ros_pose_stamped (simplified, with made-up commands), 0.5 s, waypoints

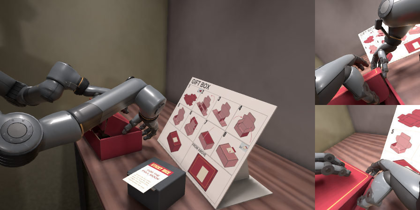R 651 -116 81, -43 55 -71, 90 34 -28, 73, tips 17 2 123, 28 91 125, 6 91 125, -17 91 121. L 582 -77 141, 26 -19 -95, -97 -4 -26, 87, tips 17 5 123, 28 -99 125, 6 -99 125, -17 -99 121. Base. Camera 336 -851 429, 47 83 -29, 87 -49 2
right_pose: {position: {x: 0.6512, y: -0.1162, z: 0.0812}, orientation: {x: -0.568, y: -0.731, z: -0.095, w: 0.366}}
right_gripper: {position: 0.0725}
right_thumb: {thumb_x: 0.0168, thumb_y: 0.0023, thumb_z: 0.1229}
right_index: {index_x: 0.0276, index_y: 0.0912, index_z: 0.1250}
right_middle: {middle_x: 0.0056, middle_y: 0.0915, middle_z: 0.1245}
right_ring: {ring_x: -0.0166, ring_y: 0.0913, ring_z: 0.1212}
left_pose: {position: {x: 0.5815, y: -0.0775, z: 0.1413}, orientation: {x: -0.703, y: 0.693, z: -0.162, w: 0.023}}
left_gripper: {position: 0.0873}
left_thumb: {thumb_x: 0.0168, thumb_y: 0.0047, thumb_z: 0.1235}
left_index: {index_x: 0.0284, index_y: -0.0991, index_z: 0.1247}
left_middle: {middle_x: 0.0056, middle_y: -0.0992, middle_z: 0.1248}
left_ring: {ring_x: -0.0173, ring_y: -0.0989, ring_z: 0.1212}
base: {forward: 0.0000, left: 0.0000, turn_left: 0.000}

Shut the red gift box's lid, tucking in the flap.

right_pose: {position: {x: 0.6514, y: -0.1151, z: 0.0754}, orientation: {x: -0.568, y: -0.731, z: -0.099, w: 0.364}}
right_gripper: {position: 0.0693}
right_thumb: {thumb_x: 0.0144, thumb_y: 0.0055, thumb_z: 0.1235}
right_index: {index_x: 0.0273, index_y: 0.0904, index_z: 0.1248}
right_middle: {middle_x: 0.0056, middle_y: 0.0913, middle_z: 0.1245}
right_ring: {ring_x: -0.0167, ring_y: 0.0913, ring_z: 0.1211}
left_pose: {position: {x: 0.5746, y: -0.0772, z: 0.1143}, orientation: {x: -0.706, y: 0.692, z: -0.150, w: 0.012}}
left_gripper: {position: 0.0719}
left_thumb: {thumb_x: 0.0159, thumb_y: 0.0002, thumb_z: 0.1247}
left_index: {index_x: 0.0282, index_y: -0.0990, index_z: 0.1244}
left_middle: {middle_x: 0.0056, middle_y: -0.0989, middle_z: 0.1247}
left_ring: {ring_x: -0.0172, ring_y: -0.0991, ring_z: 0.1211}
